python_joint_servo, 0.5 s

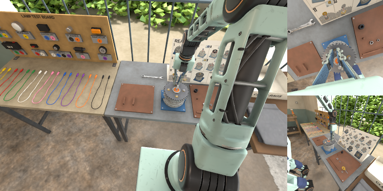R joints 6 33 7 104 -5 44 7, 516 -6 136, -1 1 -100, -7 -100 -1, 12. Torso joints 414. Base. Camera -8 143 711, 57 6 -82, 11 -99 0
arm.servo_j([0.111, 0.569, 0.122, 1.813, -0.085, 0.771, 0.127])
arm.gripper.move(0.012)
torso.move(0.414)
base.move(0.000, 0.000, 0.000)

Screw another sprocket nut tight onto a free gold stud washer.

arm.servo_j([-0.068, 0.563, -0.111, 1.823, 0.094, 0.762, 0.927])
arm.gripper.move(0.010)
